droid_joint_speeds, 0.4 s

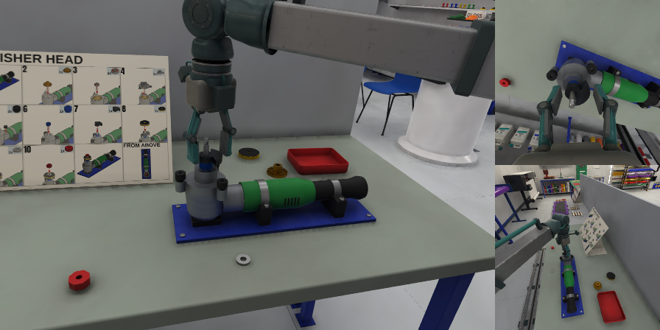R joints 39 93 222 222 0 -93 28, 755 -565 150, 0 0 -100, -92 -39 0, 55. Torso joints 687. Base. Camera 846 -4 403, -25 -86 -44, -97 25 7

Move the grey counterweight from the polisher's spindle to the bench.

[0.00, 0.00, 0.000, 0.000, 0.00, 0.00, 0.00, 0.60, 0.000, 0.000, 0.000, 0.000]
